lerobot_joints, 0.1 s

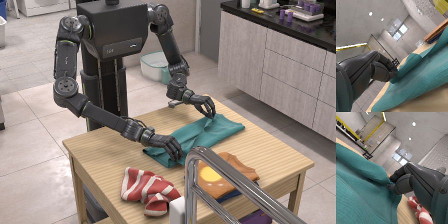R joints 57 31 -84 70 -63 -18 133, 690 -85 857, 62 32 -71, 63 33 70, 0, tips 14 35 103, 18 49 106, 3 48 105, -10 42 102, -23 44 92. L joints 5 21 -35 110 -54 -62 72, 540 180 864, 66 24 -71, -67 -24 -70, 0, tips 13 -37 104, 20 -46 106, 4 -44 105, -10 -38 102, -23 -40 91. Torso joints 718. Base. Camera 1734 -805 1776, -73 47 -50, 55 84 -1
{"right_j1.pos": 56.8, "right_j2.pos": 30.9, "right_j3.pos": -84.3, "right_j4.pos": 69.6, "right_j5.pos": -62.6, "right_j6.pos": -18.1, "right_j7.pos": 132.7, "right_grip.pos": 0, "right_thumb_x.pos": 13.8, "right_thumb_y.pos": 35.5, "right_thumb_z.pos": 103.2, "right_index_x.pos": 17.6, "right_index_y.pos": 48.6, "right_index_z.pos": 105.7, "right_middle_x.pos": 3.4, "right_middle_y.pos": 48.2, "right_middle_z.pos": 105.1, "right_ring_x.pos": -10.4, "right_ring_y.pos": 42.2, "right_ring_z.pos": 102.5, "right_little_x.pos": -23.2, "right_little_y.pos": 44.4, "right_little_z.pos": 91.8, "left_j1.pos": 5.4, "left_j2.pos": 21.0, "left_j3.pos": -34.9, "left_j4.pos": 110.2, "left_j5.pos": -53.5, "left_j6.pos": -62.3, "left_j7.pos": 72.3, "left_grip.pos": 0, "left_thumb_x.pos": 12.8, "left_thumb_y.pos": -36.5, "left_thumb_z.pos": 103.7, "left_index_x.pos": 19.6, "left_index_y.pos": -46.0, "left_index_z.pos": 105.8, "left_middle_x.pos": 3.7, "left_middle_y.pos": -44.0, "left_middle_z.pos": 104.9, "left_ring_x.pos": -10.4, "left_ring_y.pos": -38.3, "left_ring_z.pos": 102.4, "left_little_x.pos": -22.8, "left_little_y.pos": -40.2, "left_little_z.pos": 91.2, "t1.pos": 718.4, "forward.pos": 0.0, "left.pos": 0.0, "turn_left.pos": 0.0}

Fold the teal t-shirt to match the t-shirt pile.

{"right_j1.pos": 56.1, "right_j2.pos": 30.8, "right_j3.pos": -83.3, "right_j4.pos": 69.3, "right_j5.pos": -65.3, "right_j6.pos": -17.6, "right_j7.pos": 134.5, "right_grip.pos": 0, "right_thumb_x.pos": 14.7, "right_thumb_y.pos": 48.9, "right_thumb_z.pos": 97.1, "right_index_x.pos": 17.0, "right_index_y.pos": 38.6, "right_index_z.pos": 102.1, "right_middle_x.pos": 3.7, "right_middle_y.pos": 43.8, "right_middle_z.pos": 103.6, "right_ring_x.pos": -10.4, "right_ring_y.pos": 42.2, "right_ring_z.pos": 102.5, "right_little_x.pos": -23.1, "right_little_y.pos": 44.8, "right_little_z.pos": 91.8, "left_j1.pos": 5.1, "left_j2.pos": 21.0, "left_j3.pos": -35.0, "left_j4.pos": 110.0, "left_j5.pos": -54.2, "left_j6.pos": -62.1, "left_j7.pos": 72.9, "left_grip.pos": 0, "left_thumb_x.pos": 14.9, "left_thumb_y.pos": -52.2, "left_thumb_z.pos": 96.7, "left_index_x.pos": 17.1, "left_index_y.pos": -34.2, "left_index_z.pos": 100.8, "left_middle_x.pos": 4.0, "left_middle_y.pos": -39.4, "left_middle_z.pos": 102.7, "left_ring_x.pos": -10.4, "left_ring_y.pos": -38.2, "left_ring_z.pos": 102.4, "left_little_x.pos": -22.8, "left_little_y.pos": -40.2, "left_little_z.pos": 91.2, "t1.pos": 718.5, "forward.pos": -0.3, "left.pos": 0.0, "turn_left.pos": 0.0}
